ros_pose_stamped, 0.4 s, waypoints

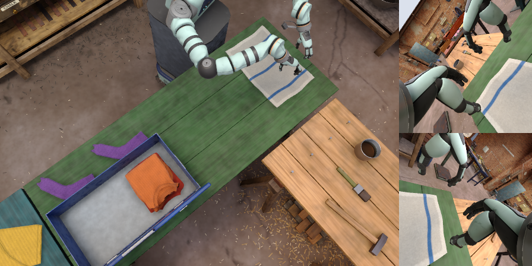R 652 -97 207, 9 0 -100, 91 41 8, 54, tips 13 6 105, 18 73 105, 3 73 105. L 651 28 206, 8 0 -100, -91 40 -8, 54, tips 13 -6 104, 17 -73 105, 3 -73 105. Base. Camera 732 -939 1470, -17 26 -95, 80 60 2
right_pose: {position: {x: 0.6525, y: -0.0968, z: 0.2068}, orientation: {x: 0.544, y: 0.838, z: 0.022, w: 0.039}}
right_gripper: {position: 0.0545}
right_thumb: {thumb_x: 0.0127, thumb_y: 0.0056, thumb_z: 0.1046}
right_index: {index_x: 0.0176, index_y: 0.0727, index_z: 0.1052}
right_middle: {middle_x: 0.0032, middle_y: 0.0727, middle_z: 0.1053}
left_pose: {position: {x: 0.6507, y: 0.0282, z: 0.2060}, orientation: {x: -0.545, y: 0.837, z: -0.024, w: 0.035}}
left_gripper: {position: 0.0544}
left_thumb: {thumb_x: 0.0126, thumb_y: -0.0057, thumb_z: 0.1044}
left_index: {index_x: 0.0174, index_y: -0.0726, index_z: 0.1051}
left_middle: {middle_x: 0.0033, middle_y: -0.0727, middle_z: 0.1053}
base: {forward: 0.0000, left: 0.0000, turn_left: 0.000}

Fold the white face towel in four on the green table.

right_pose: {position: {x: 0.6512, y: -0.0958, z: 0.2077}, orientation: {x: 0.544, y: 0.838, z: 0.021, w: 0.036}}
right_gripper: {position: 0.0547}
right_thumb: {thumb_x: 0.0128, thumb_y: 0.0058, thumb_z: 0.1043}
right_index: {index_x: 0.0174, index_y: 0.0735, index_z: 0.1046}
right_middle: {middle_x: 0.0033, middle_y: 0.0724, middle_z: 0.1050}
left_pose: {position: {x: 0.6493, y: 0.0292, z: 0.2070}, orientation: {x: -0.545, y: 0.837, z: -0.024, w: 0.034}}
left_gripper: {position: 0.0545}
left_thumb: {thumb_x: 0.0127, thumb_y: -0.0050, thumb_z: 0.1046}
left_index: {index_x: 0.0175, index_y: -0.0730, index_z: 0.1051}
left_middle: {middle_x: 0.0033, middle_y: -0.0726, middle_z: 0.1050}
base: {forward: 0.0110, left: 0.0805, turn_left: 0.142}
